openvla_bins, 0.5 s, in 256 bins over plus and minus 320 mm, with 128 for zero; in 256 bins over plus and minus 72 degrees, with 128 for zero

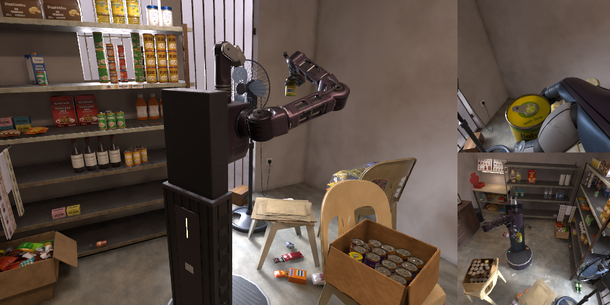R 313 -348 1351, -35 43 84, 89 -14 44, 46, tips 12 13 105, 19 72 108, 5 71 106, -8 36 47, -18 35 43. Base. Camera 1348, -1 -95 -30

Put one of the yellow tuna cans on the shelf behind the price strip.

128 128 128 128 128 128 98 128 128 128 128 128 128 128 128 128 128 128 128 128 128 128 120 178 152
